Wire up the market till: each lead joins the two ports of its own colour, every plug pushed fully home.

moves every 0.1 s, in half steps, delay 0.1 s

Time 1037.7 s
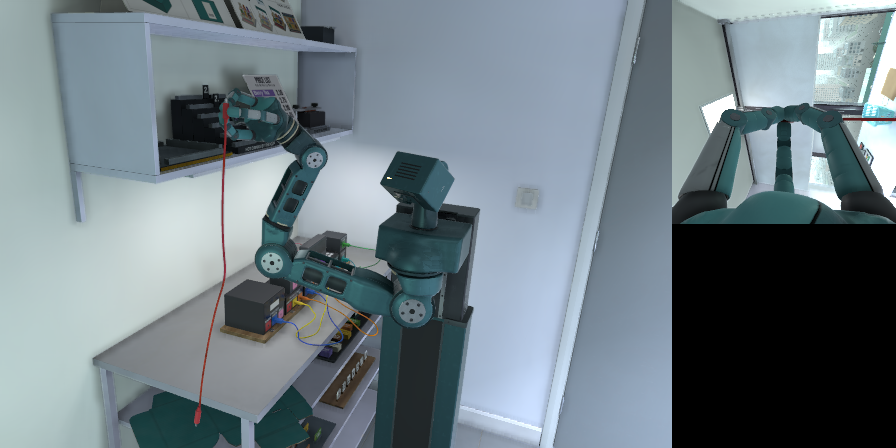C518 R446522486445483418538582457004t500493649i506504650m486508652e467610528

R462508599504512484500
R470508602504512484500
R474508604504512486500
R478510604506512486500
R482512604504512484500
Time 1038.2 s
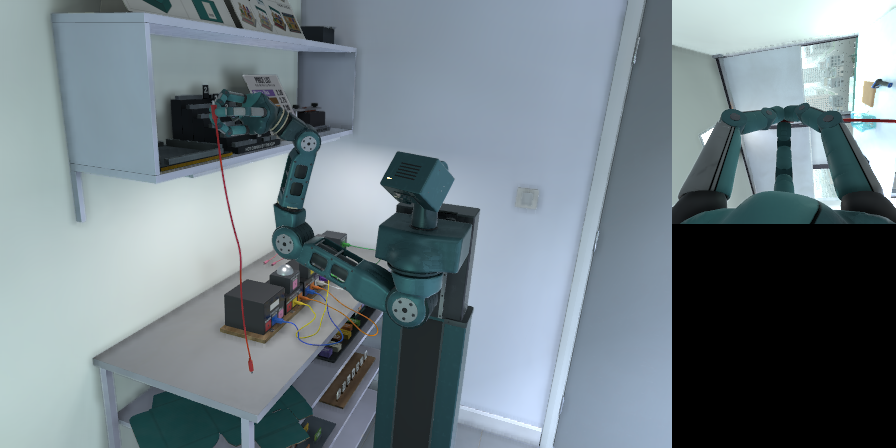C518 R436525514435496424545578456004t500493649i506504650m486508652e476607552

R486516604504512484500
R488520604504512486500
R488526602504512486500
R488536598506512484500
R491554588506512482500
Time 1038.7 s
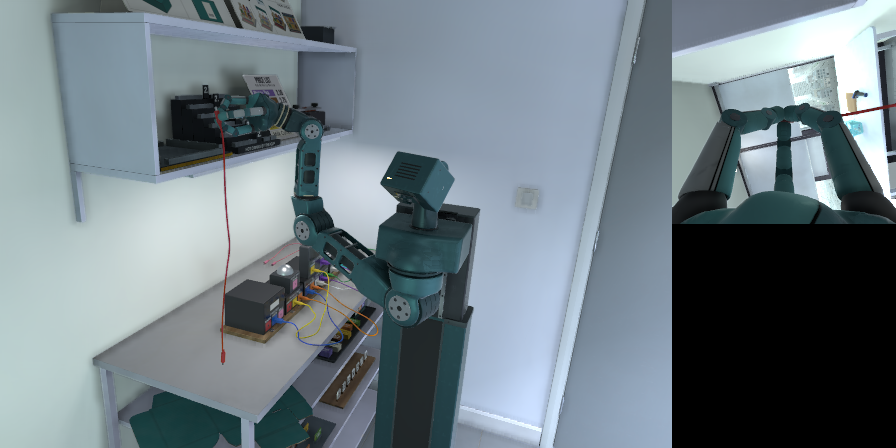C518 R431532545427510433552572454004t500493649i506504650m486508652e490604571

R495564574506510484500
R497552548504508488500
R500534520502504492500
R500526506502502494500
R502524502502502496500
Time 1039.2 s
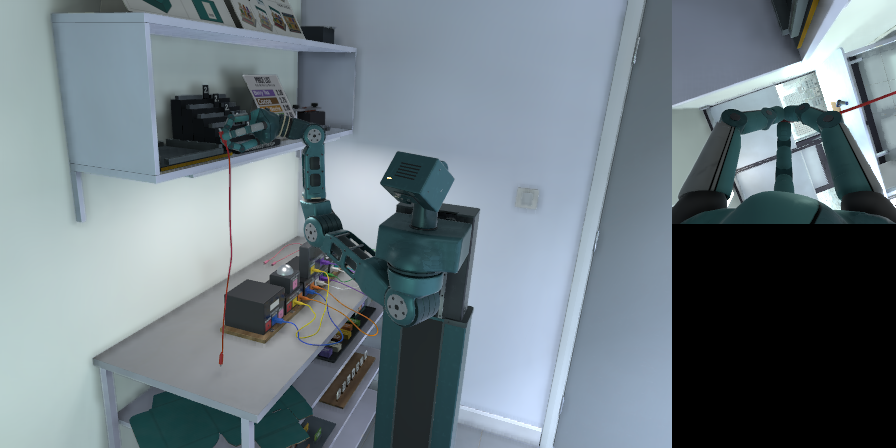C518 R430544560424521439556568453004t500493649i506504650m486508652e493609576

R502524506502502496500
R502524508502500494500
R502524508502500494500
R502524506502502496500
R504526504502502496500
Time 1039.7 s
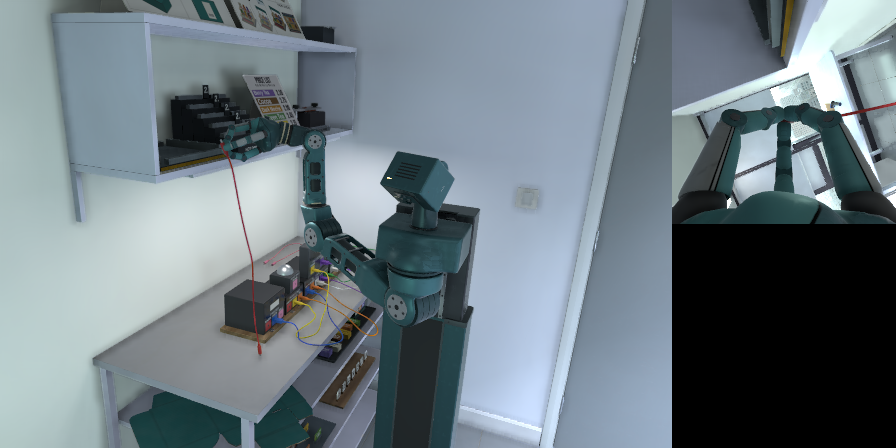C518 R430551561424526440559566454004t500493649i506504650m486508652e493613578

R506526500502502496500
R506524500502502496500
R508524500502502494500
R508526500502500494500
R508526498502500496500
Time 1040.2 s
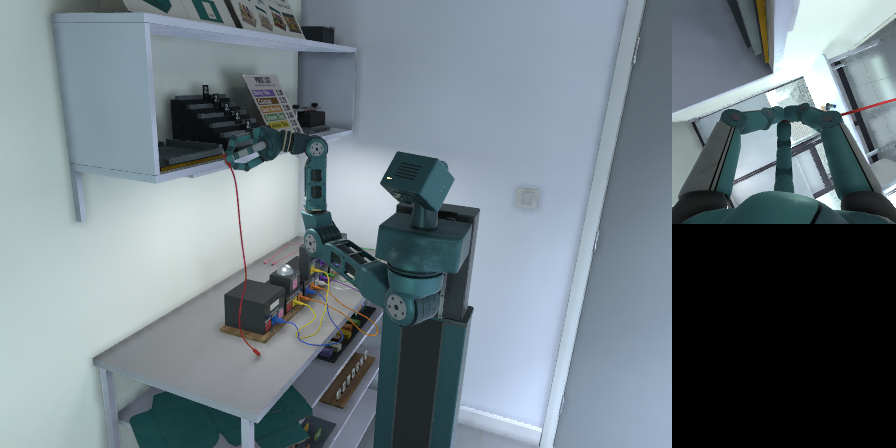C518 R432559562424530442561564454004t500493649i506504650m486508652e494619579

R506526498502502496500
R508530498502502494500
R522556492504502490500
R536582487508504486500
R542594483508506482500
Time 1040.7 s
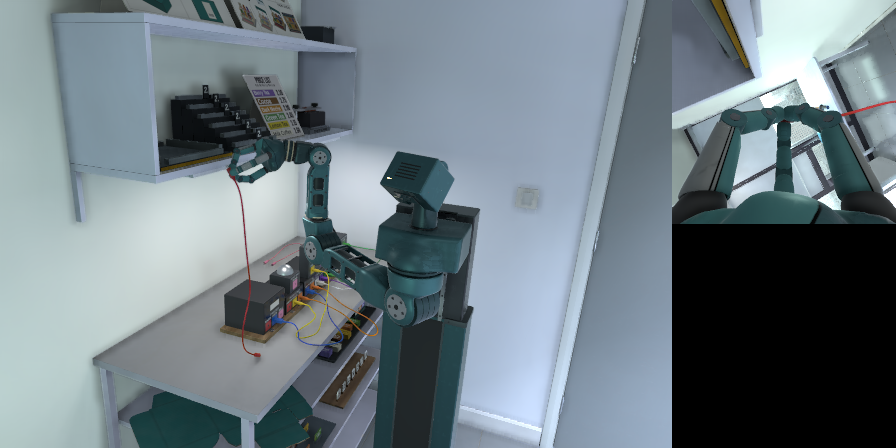C518 R435569561425536444564562454004t500493649i506504650m486508652e494625580

R542596481508506482500
R540598481508506482500
R536600483506506482500
R528600484506506482500
R522604488508506480500
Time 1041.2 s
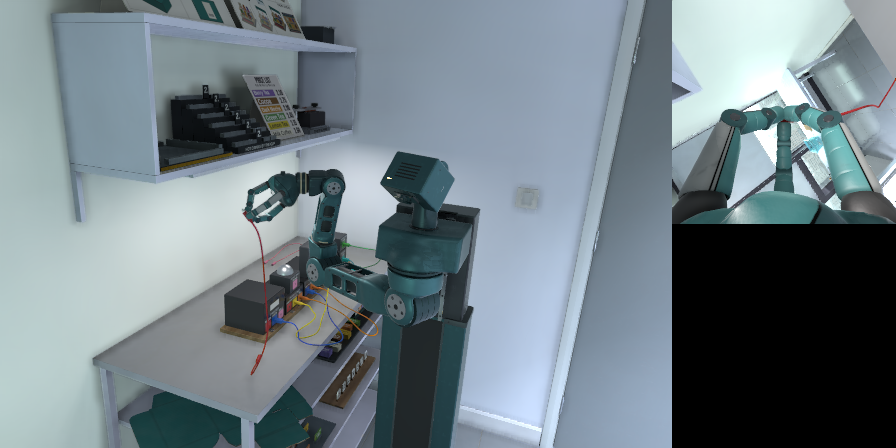C518 R447599556429552453570554454004t500493649i506504650m486508652e496646581

R512604492508504480500
R500604494508506480500
R486604498506506480500
R472602502506508480500
R456598503508508478500
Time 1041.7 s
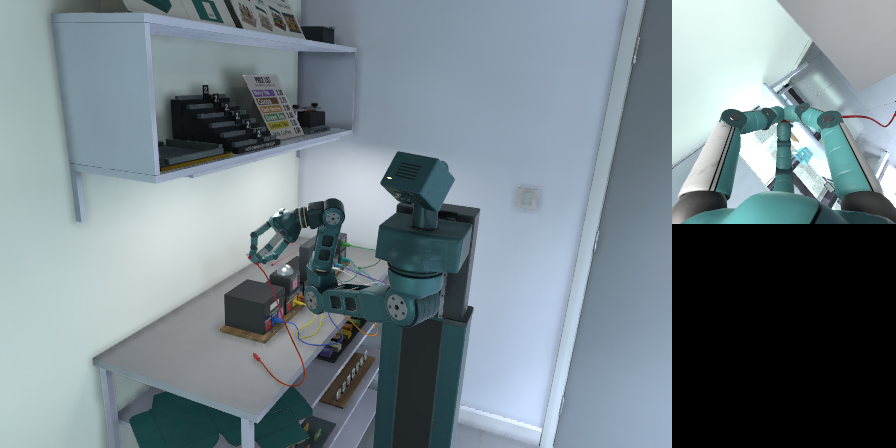C518 R447628555437567461576544453004t500493649i506504650m486508652e494665571

R444592505510510476500
R436586507510512476500
R430580509510512474500
R424574511510512474500
R426566511510512476500
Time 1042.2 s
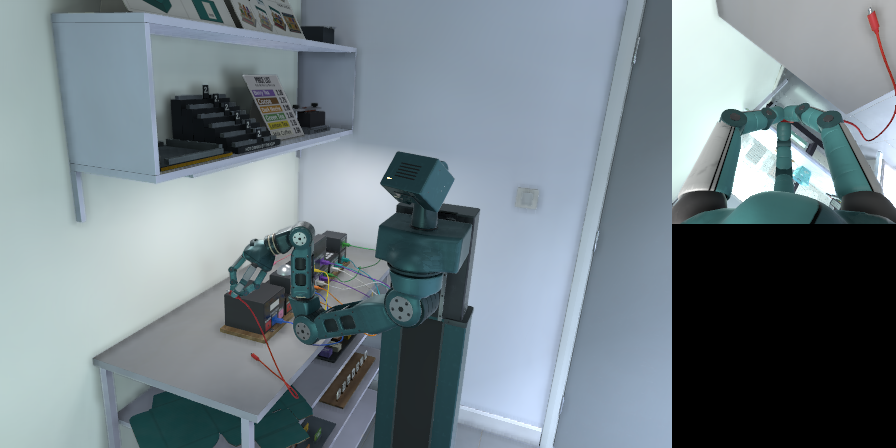C518 R433651557449581472580532449004t500493649i506504650m486508652e488674557

R454540507508510486500
R484510504
hold
hold
hold
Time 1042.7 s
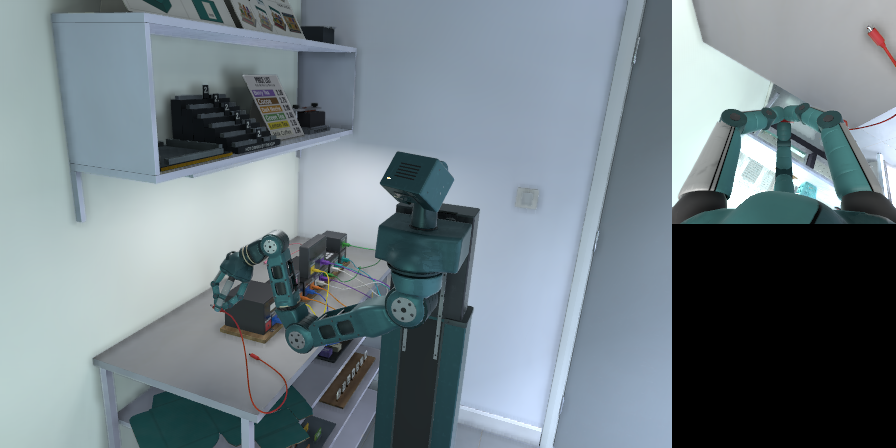C518 R423661559458588479580525445004t500493649i506504650m486508652e484675549

hold
R498498500
R498496500
hold
hold
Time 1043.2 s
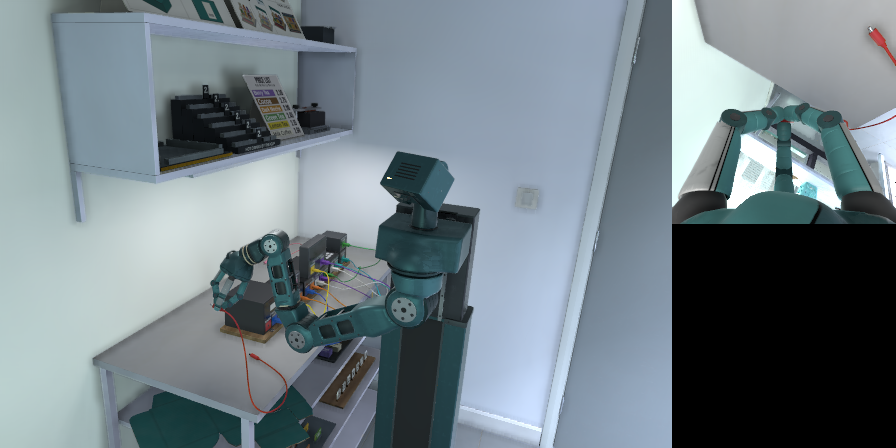C518 R423660559457588479580526445004t500493649i506504650m486508652e484675549

hold
R464532505504506490500
R430562511508510478500
R420576509510512474500
R422580509512514474500
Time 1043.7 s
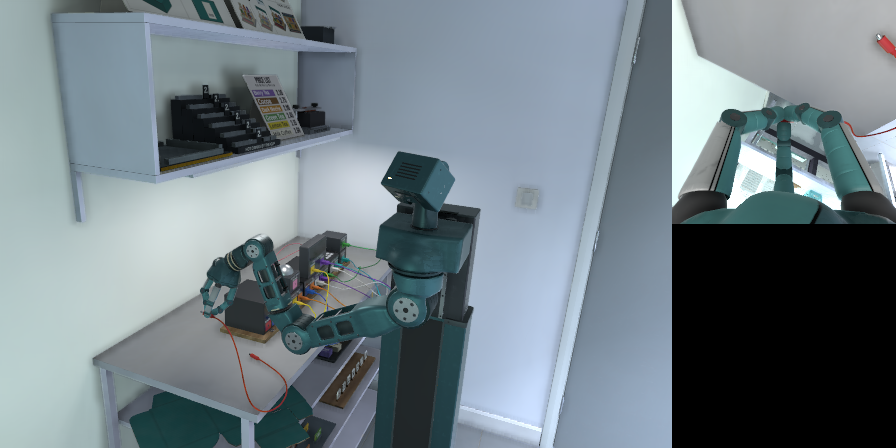C518 R413669560466593484579519442004t500493649i506504650m486508652e481674546

R432584509514516474500
R442590509514516472500
R454598507514514474500
R464600503512512476500
R480582502508508486500
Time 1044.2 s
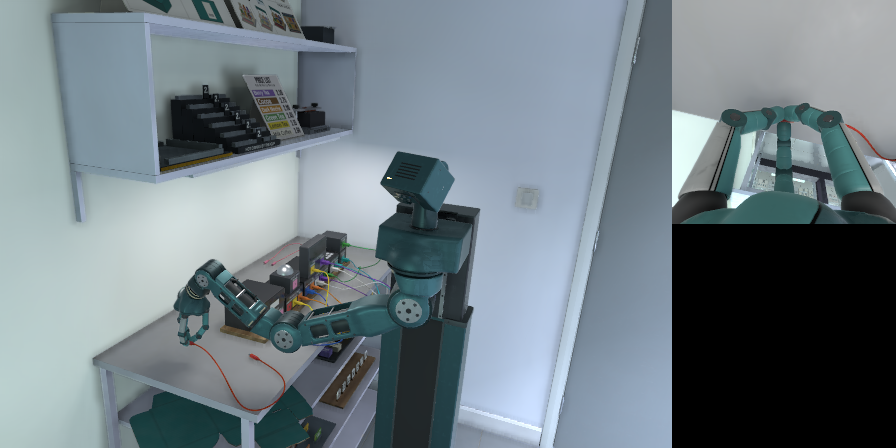C518 R398694563490600498575506434004t500493649i506504650m486508652e474667537

R494558500504504496500
R502538500
R502522500i483490488
Rt500502498i490494493m515491491
R500504500t500490502i505503500m502499498
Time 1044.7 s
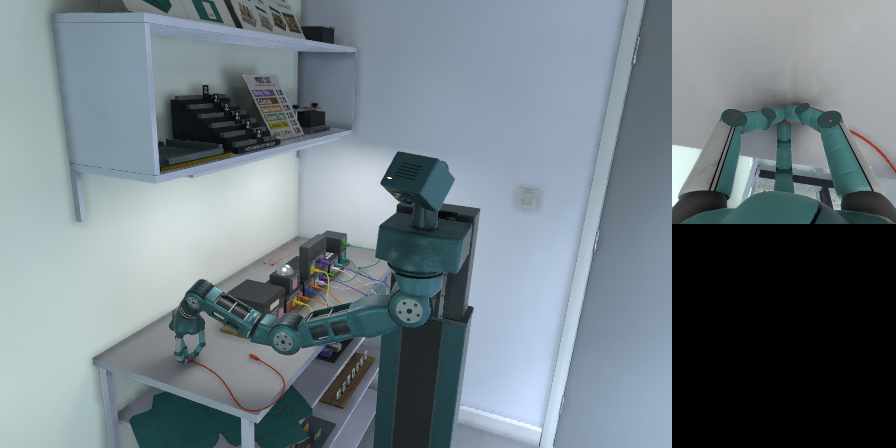C518 R396706563495600501573505432004t500493649i506503650m486508652e474668534

Rt500482504i515509503m493504501
Rt500482504i517510503m491505501
Rt500487502i516509502m491505501
Rt500496501i511507502m492505501
Ri509505502m494503501
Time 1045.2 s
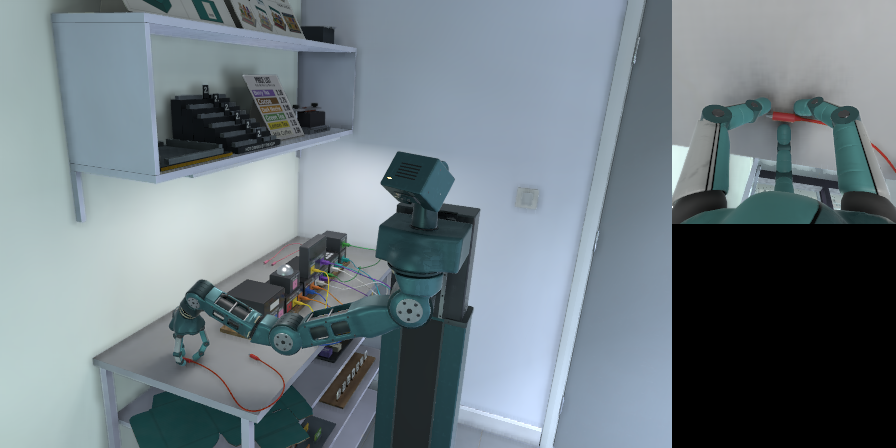C518 R396706563494600501573505432034t500472652i521512651m478513652e474668534

hold
Rt500501500
hold
Ri505503503m499500501
R502502500m500500501
R502496500i504502503
R502488500m502499500
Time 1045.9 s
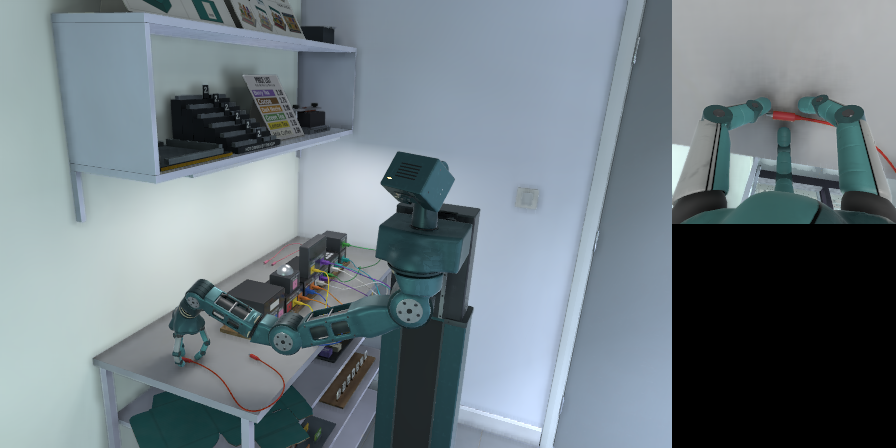C518 R396706563494600501573505432040t500473653i525514653m474515653e474667534

R500466500i502501501m503498499
R498450500i497498499
R500462500i496498498
hold
Ri498499499
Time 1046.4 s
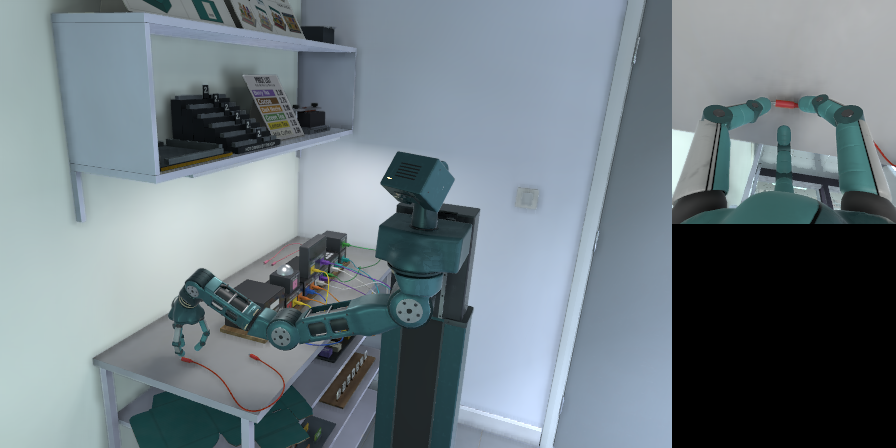C518 R396698563495600501573505432037t500473653i524514653m477513652e472664535

hold
hold
hold
R502500500
hold
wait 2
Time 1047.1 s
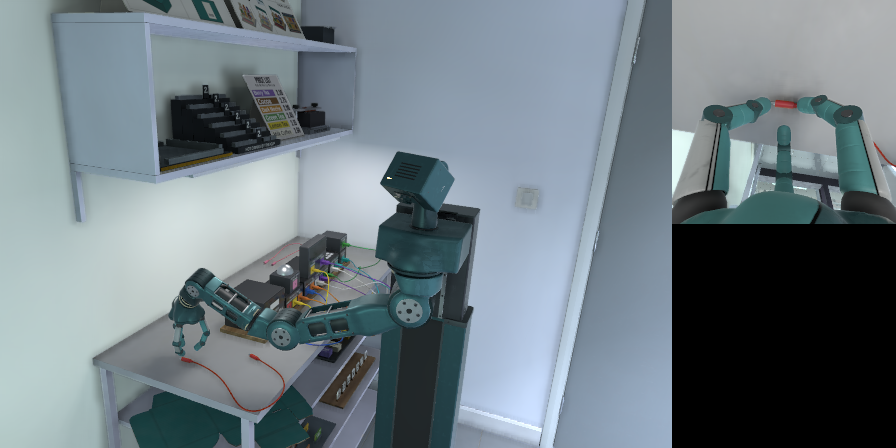C518 R397698563495600501573505432037t500473653i523513652m477513652e472664535

R500502484492512504500t500506500i496497500m504498500
R499502466484526508500
R497502460480530508500t500506500i496497500m504498500
R495502462480530508500i496497500m504498500
R497502462480530508500t500505498i494496498m506496498
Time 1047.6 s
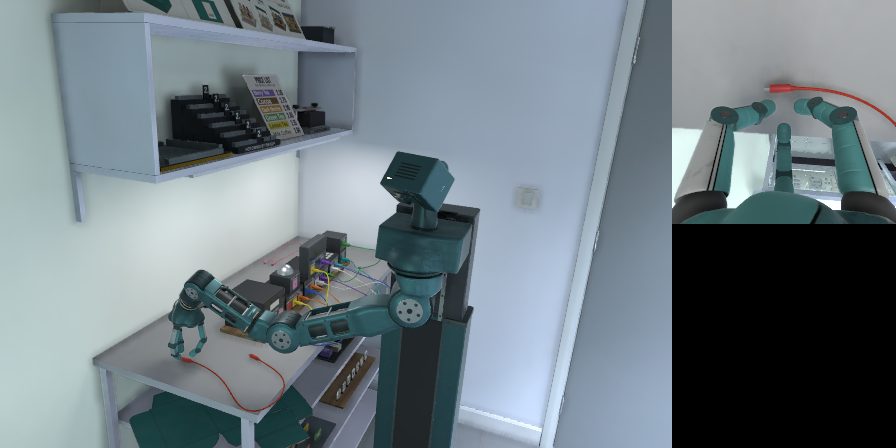C518 R396698555488599489557498418025t500480653i519511653m481511652e472666533

R497502462480530506500t500501500i498499500m502499500
R497502462480530506500
R497504460480530508500
R497504460480530508500
R497502460480530508500
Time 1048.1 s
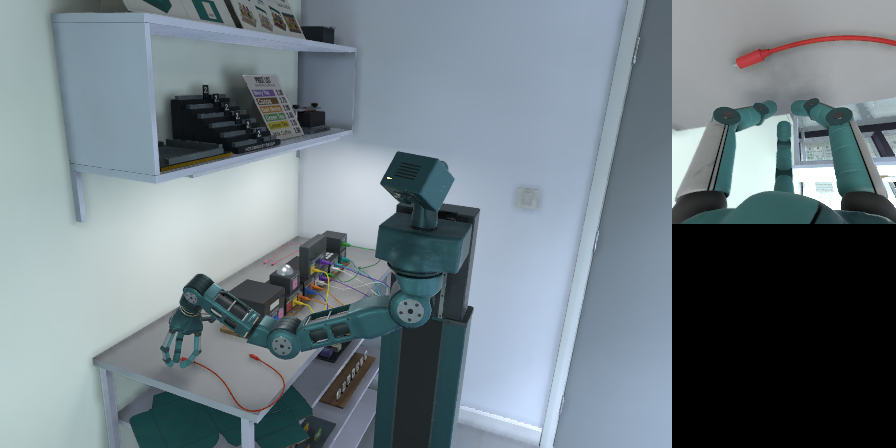C518 R394699545477595477534486407021t500481653i516509652m484509652e473668530

R497502462482530506500
R499504460480532506500
R499502460480530508500
R499502462480530508500
R499502462480530506500
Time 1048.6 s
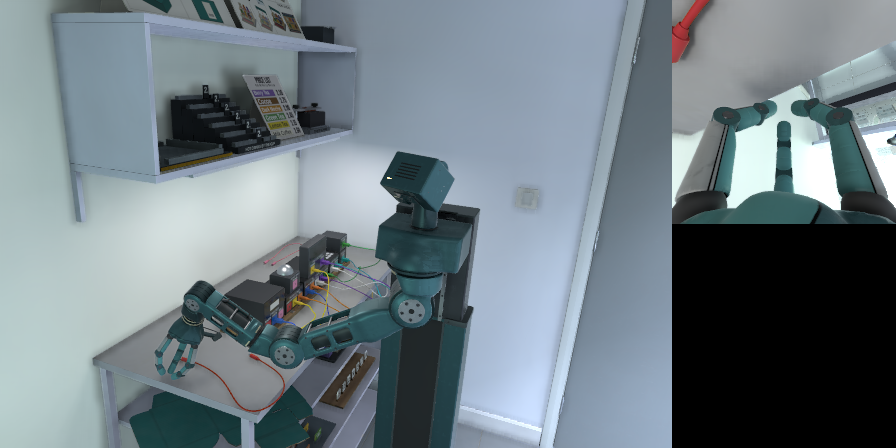C518 R393700534462587469508470405021t500481653i516509652m484509652e475672527

R497500460480530506500
R497502458482530506500
R499504460482530508500
R499502460480530508500
R501504460480530506500
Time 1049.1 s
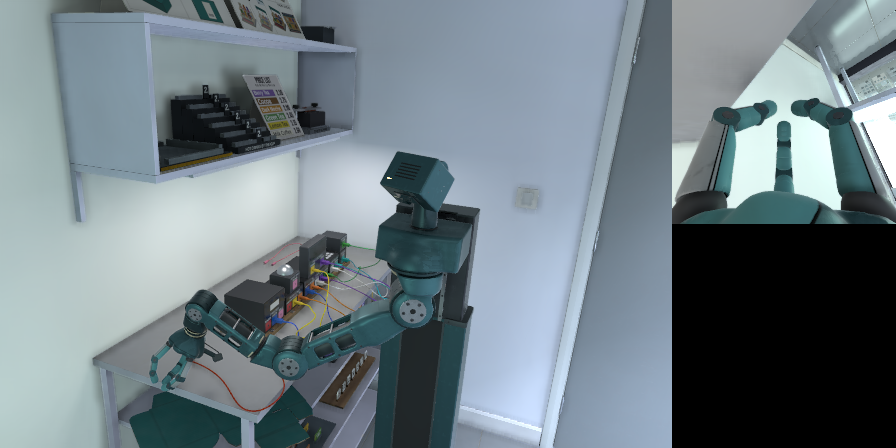C518 R392700523447578467483452414021t500481653i516509652m484509652e477677522

R501504460480530506500
R501504460480530506500
R499502458480530508500
R501504458480530508500
R501504460480532506500
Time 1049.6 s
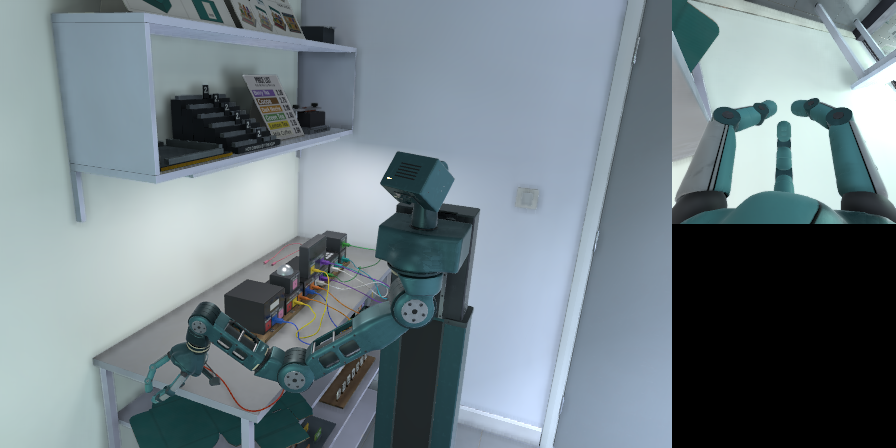C518 R392701512433568470464436432021t500481653i516509652m484509652e480683517

R501504460480532506500
R501502458480530506500
R501502458480530506500
R503502460480530506500
R503502460480530506500
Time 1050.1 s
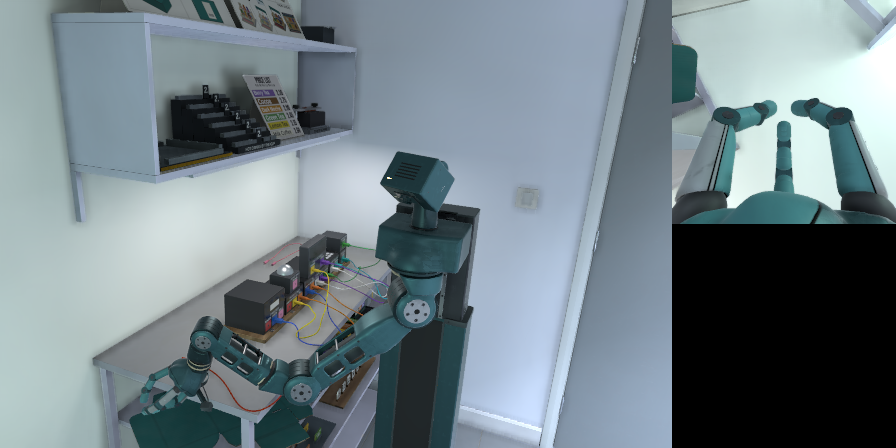C518 R392701501422560480451423459021t500481653i516509652m484509652e484687510

R503502460480530506500
R503500458480530506500
R505500460480530504500
R505500460480530504500
R505500458480530506500
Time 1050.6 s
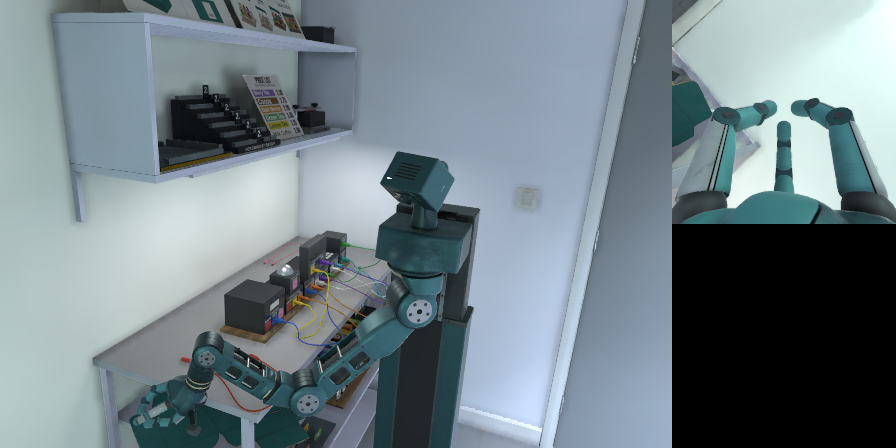C518 R392701490416553493448416489021t500481653i516509652m484509652e487690503

R505500460480530506500
R505498460480530504500
R505498460478530504500
R505498460478530506500
R507498460480530504500
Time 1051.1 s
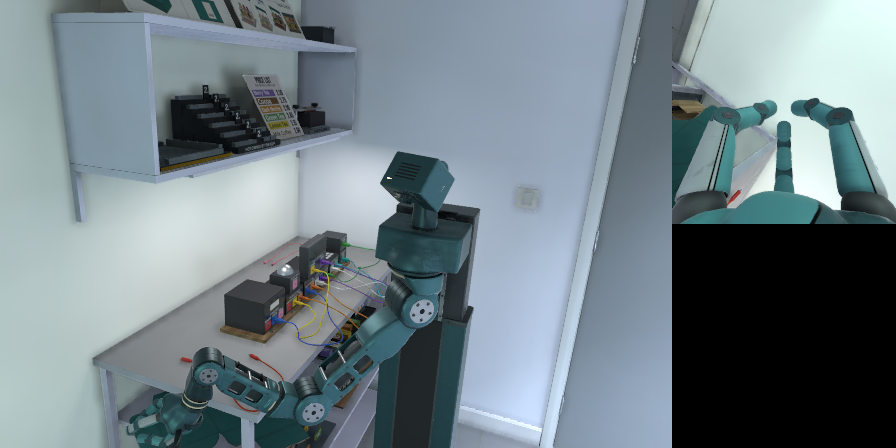C518 R394701479414550508453414521021t500481653i516509652m484509652e489690496

R507498460480530504500
R507498462478530504500
R507498462478530504500
R507496460478530506500
R509496462478530506500
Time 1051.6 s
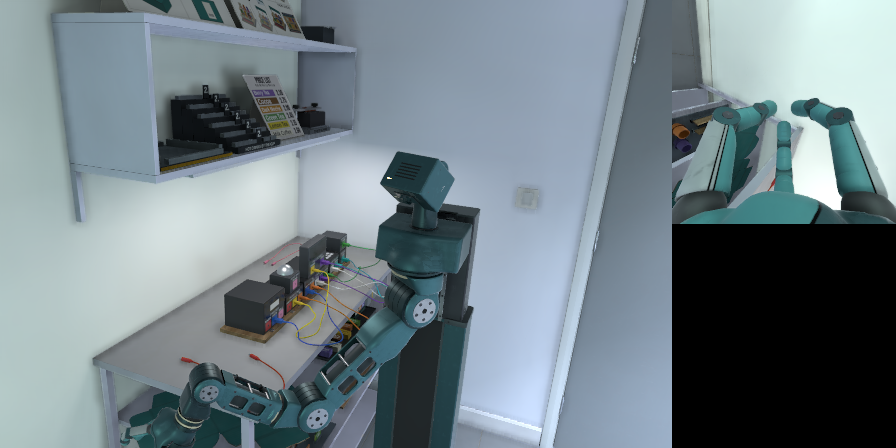C518 R395701468416550523466420550021t500481653i516509652m484509652e491689489

R509496462478530504500
R509498462478528504500
R509498462478528504500
R509496462478528504500
R509494462478528504500
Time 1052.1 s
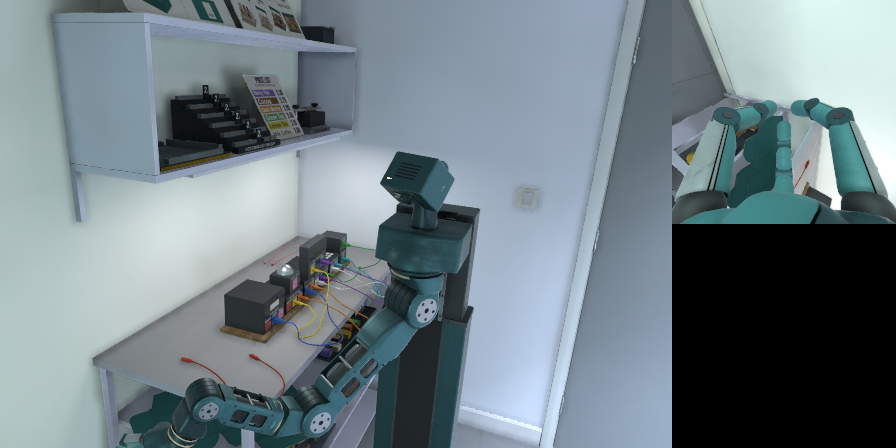C518 R398700458423553535487432572021t500481653i516509652m484509652e492686482

R509496464476528504500
R509496464476530504500
R511496464478530504500
R509494464478528504500
R511496464476528504500
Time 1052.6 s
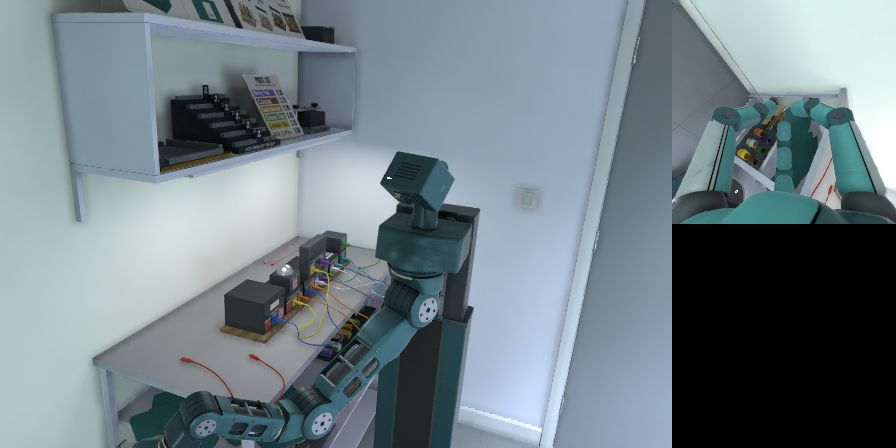C518 R401699448432559544511449585021t500481653i516509652m484509652e492681474

R509496466478526506500
R506498478488516504500
hold
hold
hold
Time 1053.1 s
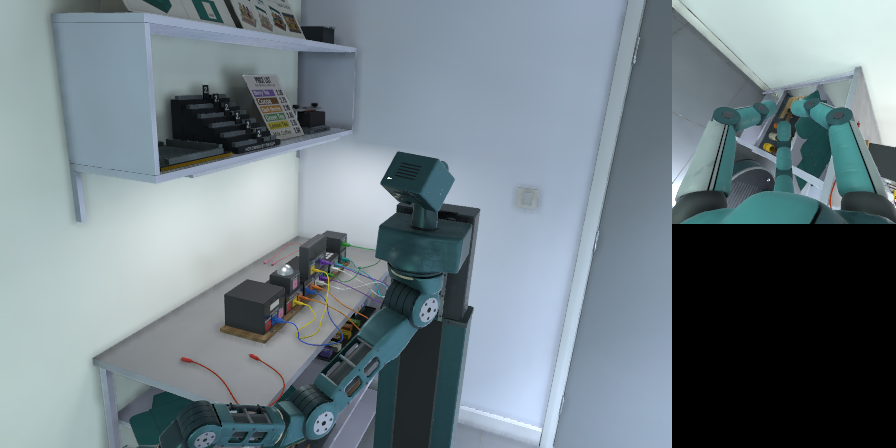C518 R402698443438563547526461588021t500481653i516509652m484509652e492677470

hold
hold
B496500500
B489500500
B481500501
R502496504498500500500 B473500501
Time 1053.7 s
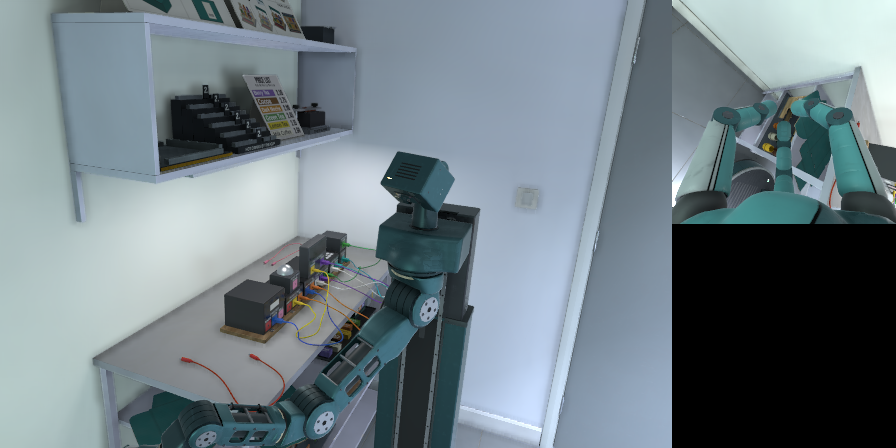C518 R403699444438563547526460588021t500481653i516509652m484509652e493677472

R502496504 B465500501
B459500500
B453500501
B447500501
B442500501
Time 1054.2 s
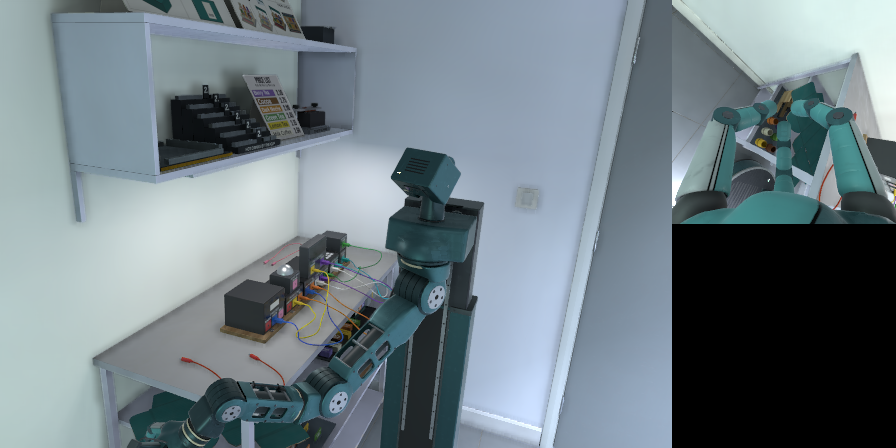C518 R411698462438563546526461588021t500481653i516509652m484509652e501677490

B438500501
B435500501
B433500501
B431500501
B430500502
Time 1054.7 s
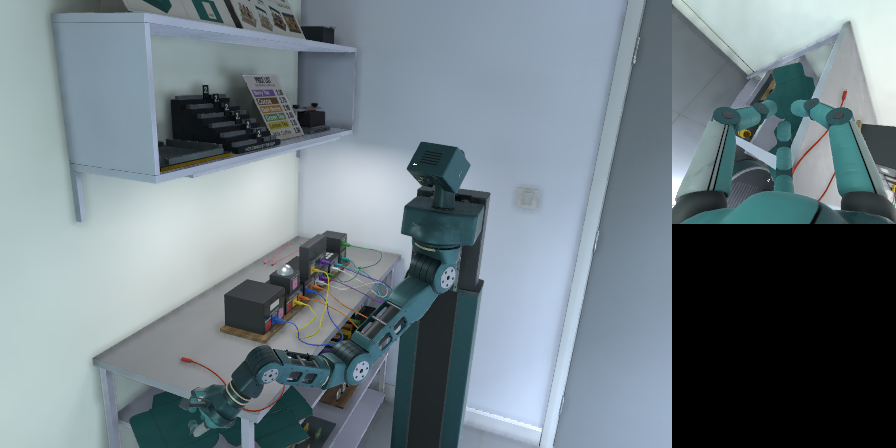C518 R426698493437563546525461589021t500481653i516509652m484509652e515677521

B430500502
B431500502
B433500501
B436500501
B440500501
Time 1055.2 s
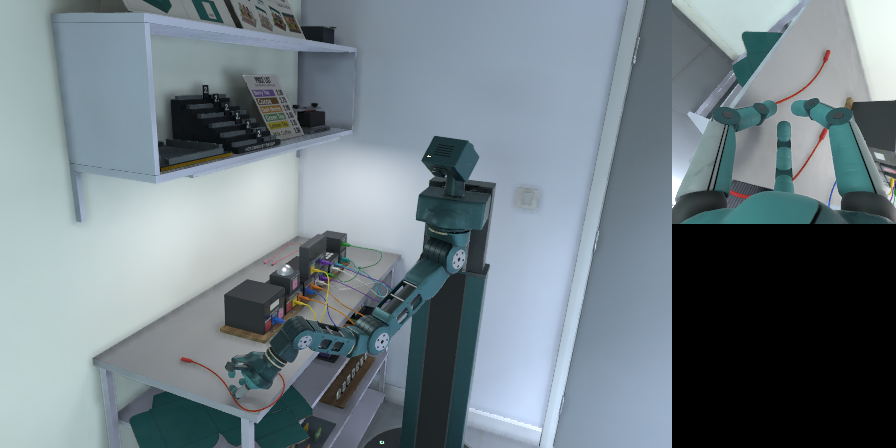C518 R442698528437563545525461589021t500481653i516509652m484509652e531677556

B445500501
B450500501
B456500501
B462500501
B469500501
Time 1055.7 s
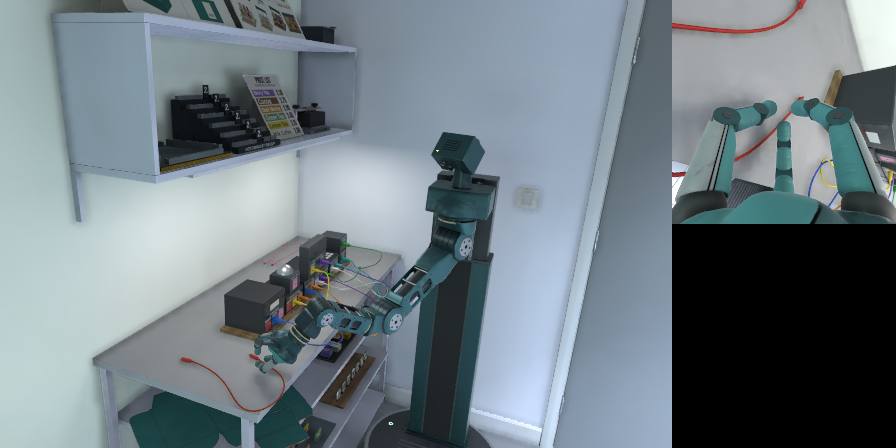C518 R454698554437563545525461589021t500481653i516509652m484509652e543677583

B476500500
B484500500
B493500500
hold
hold
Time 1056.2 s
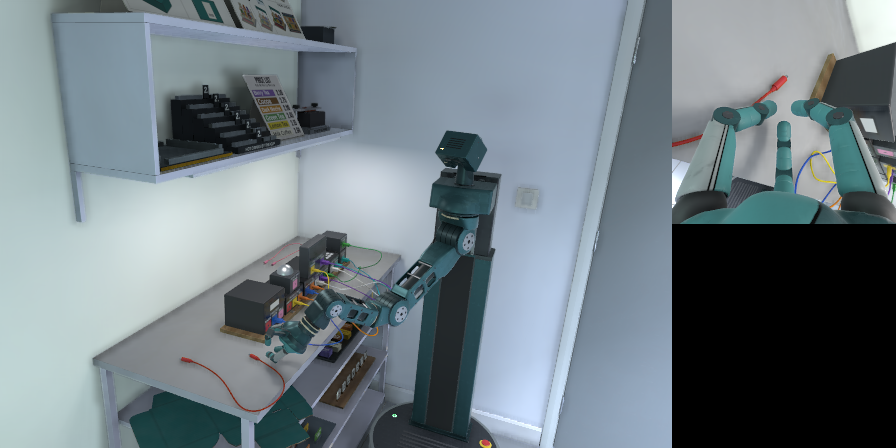C518 R459698565437563545524461589021t500481653i516509652m484509652e548677593

hold
hold
R500498506
R490498520500502500500
R479498534500504500500
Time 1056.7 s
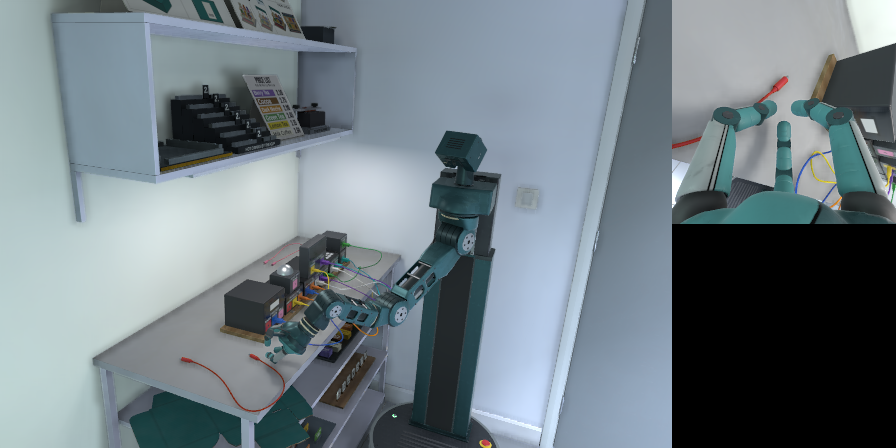C518 R459698564437563545524461589021t500481653i516509652m484509652e548677593

R484498526
R494498510
hold
hold
hold
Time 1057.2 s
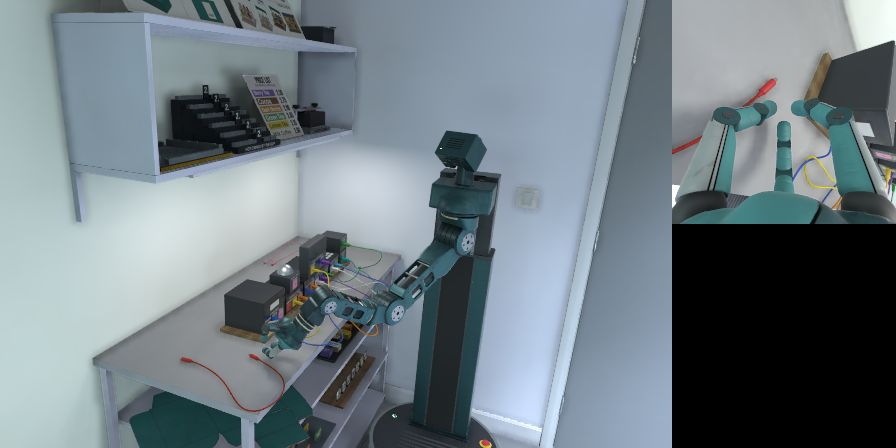C518 R456698569438563546526461588021t500481653i516509652m484509652e546677596

hold
R486508498500496500500
R474514496500492500500
R468514497500490500500
R468514495500490500500
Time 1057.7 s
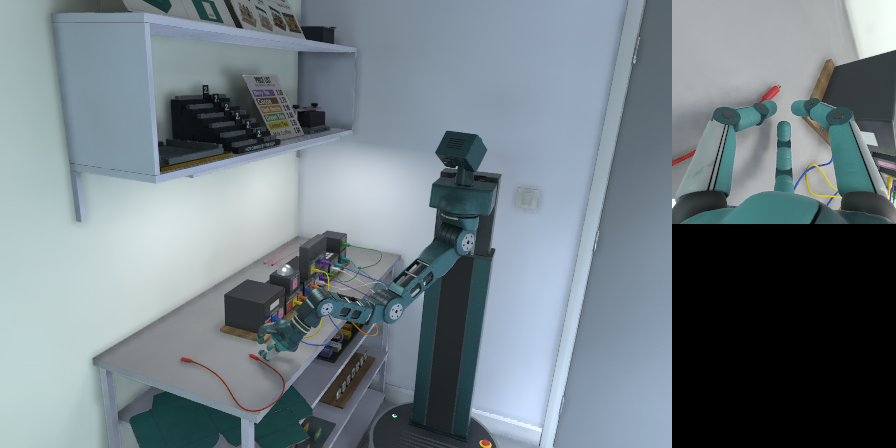C518 R452700569436563544523461589021t500481653i516509652m484509652e545676596

R472518496
R480524498
R488520498
R496514498
hold
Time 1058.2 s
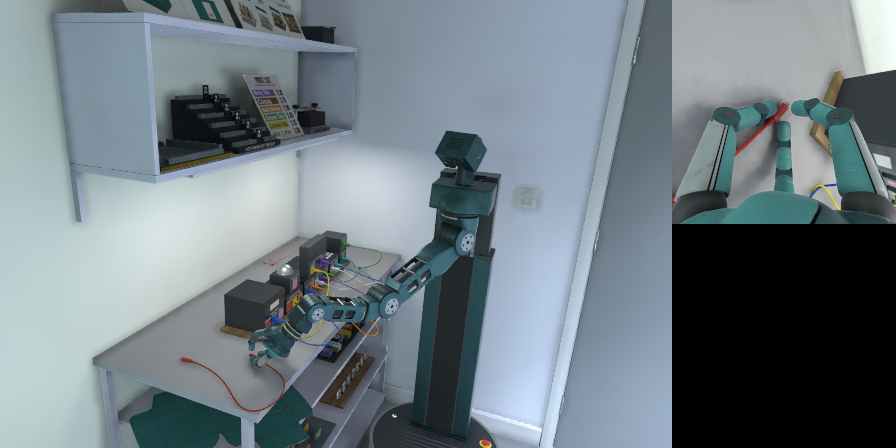C518 R446705568435563542520461590020t500482653i516509652m484509652e542672596

Rt500499500
hold
Rt500498500
hold
R502502502500498500500
Rt500501501i498499500m502499500
Rt500503501i496498500m504498500
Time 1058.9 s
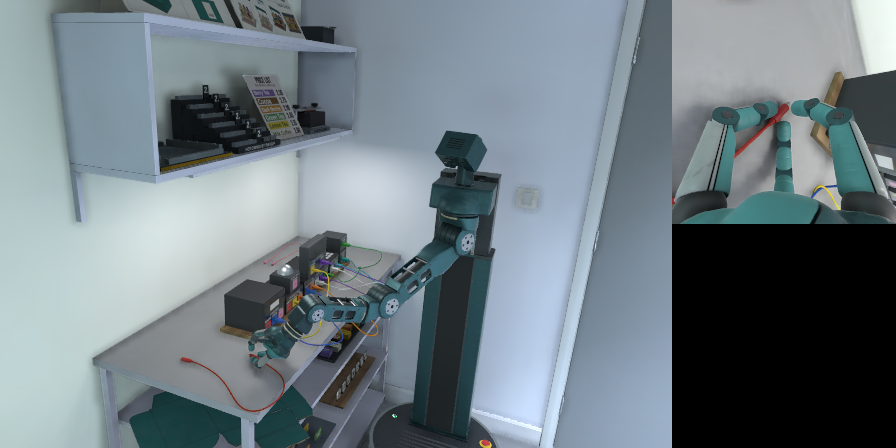C518 R446705568434563541519461590020t500482652i516509652m484509652e542672597

R500504500t500504501
Rt500504500i496498500m504498500
Rt500503499i495497498m504498498
Rt500505497i492496496m508495496
Rt500506497i492495495m509495495
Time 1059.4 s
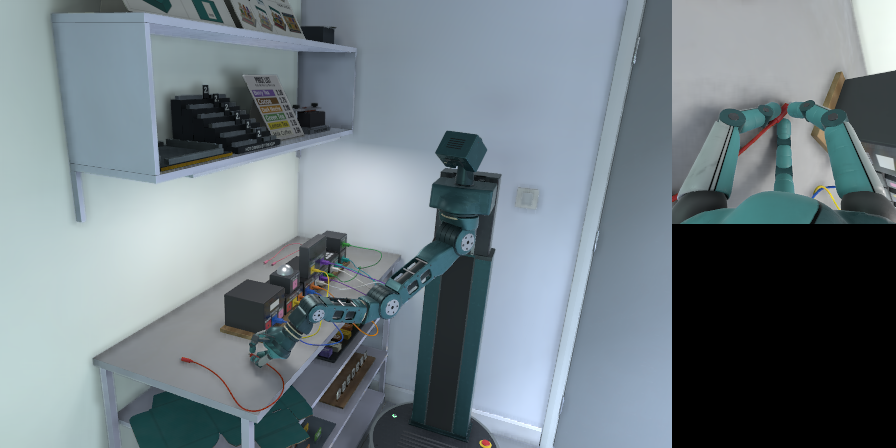C518 R447705568434563541519461590010t500487652i511507652m487507653e542673597

Rt500504498i496498498m506496497
R500500500t500502499i502501501m503498498
hold
hold
R500502500
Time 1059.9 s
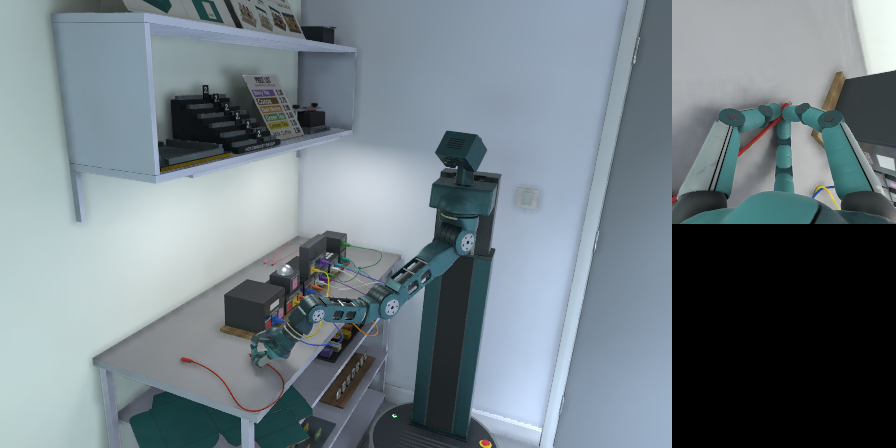C518 R446706568434563541519461590006t500487652i507504650m488507652e542673597

hold
R502502500
hold
Rt500503499i499499500m505497498
Rt500504499m506497498
Ri497498499m507496497
Rt500505498i497498498m508495496
Rt500506497i497498498
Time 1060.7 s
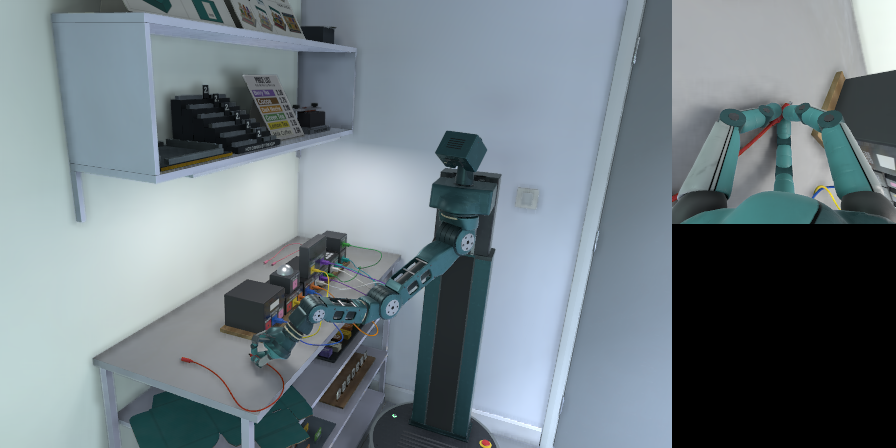C518 R447705568434563541519461590005t500488652i506503650m488507652e542673597

R500500500i497498498m509495495
R500496500i498499499
R500488500
R498476498t500504498i502501501m506497497
R498468500t500502499i504502502m503498498
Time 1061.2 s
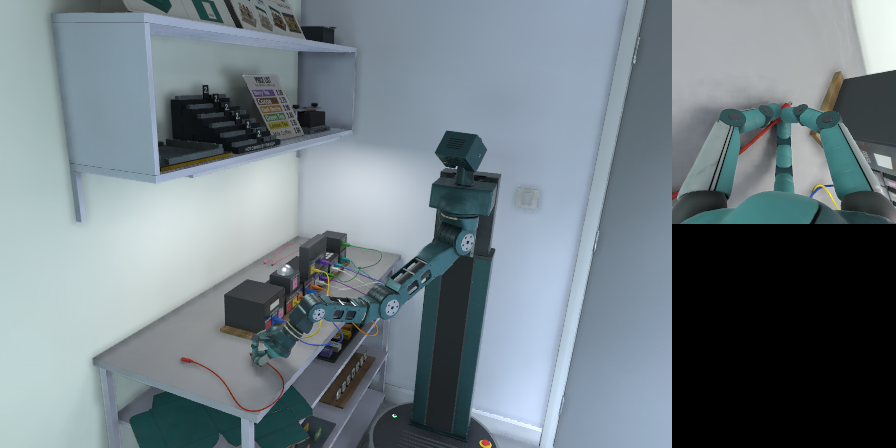C518 R447704568434563541519461590003t500488652i504502648m489507652e542673597

R500458500
R500452500
R500466500
R502488500
hold
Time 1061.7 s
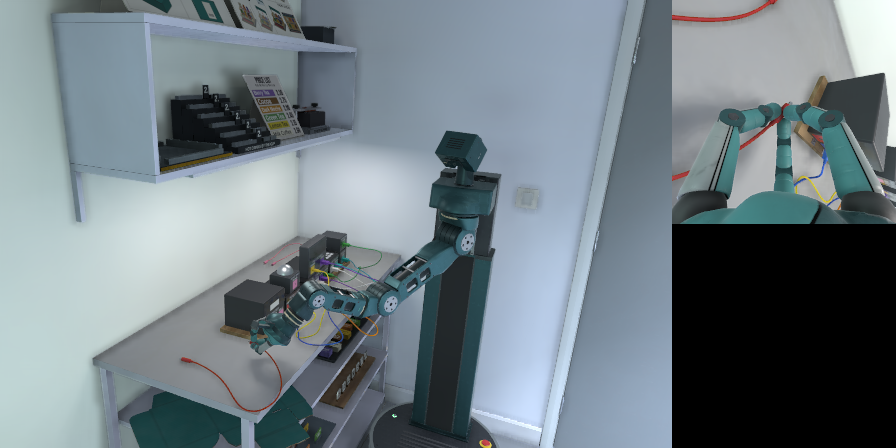C518 R447694568434563541519461590007t500487652i507504650m488507652e541670596

hold
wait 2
B496500501
B484500501
R500498502 B472500502
B468500502
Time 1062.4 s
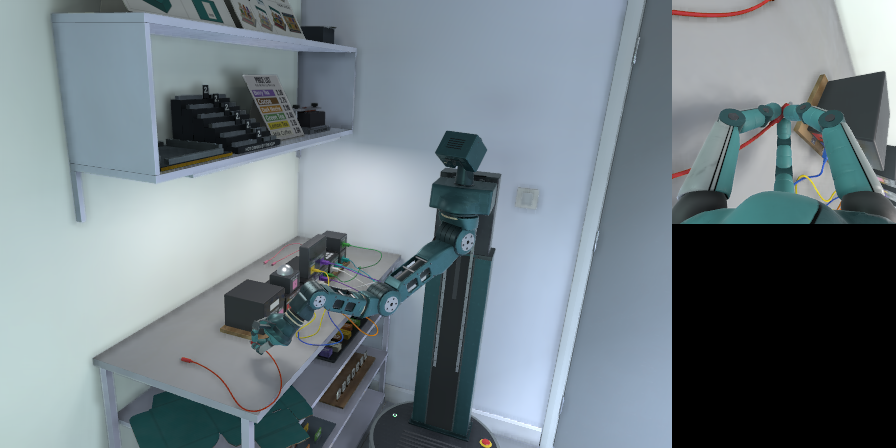C518 R448695569434563541519461590007t500487652i507504650m488507652e542670598

B475500501
hold
hold
hold
hold
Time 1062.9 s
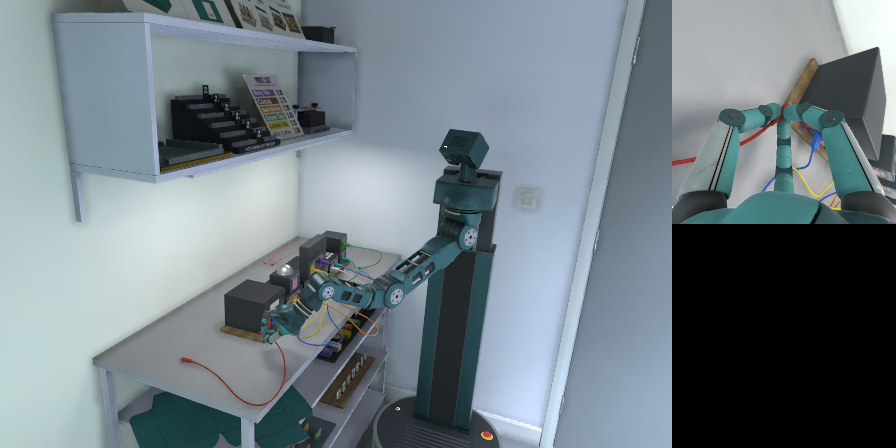C518 R452694579434563540518461590007t500487652i507504650m488507652e546670607

hold
hold
hold
hold
hold
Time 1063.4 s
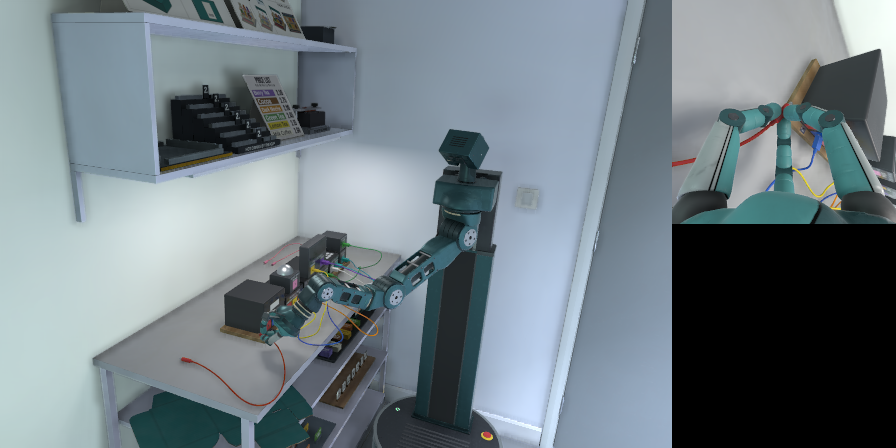C518 R452694579434563541518461590007t500487652i507504650m488507652e546670607

hold
R522500516498492498500
R535506533498486498500m504497498
R517512544500488498500t500504498i499500500m504497498
R489514548500492498500i498499499m506496497
